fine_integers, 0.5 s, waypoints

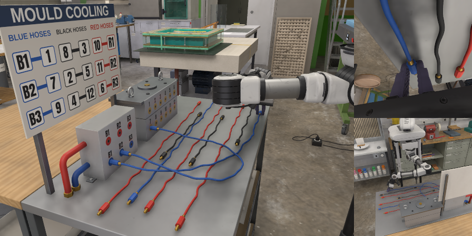R 526 -363 15, -1 -50 -87, 100 -2 0, 15. Base. Camera 424 891 489, 35 -85 -38, -93 -38 -2
52587,-36253,1549,19486,19128,-5185,1453,0,0,0

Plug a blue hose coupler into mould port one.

66424,-33419,14163,13998,22785,-3674,47,4,-1,0
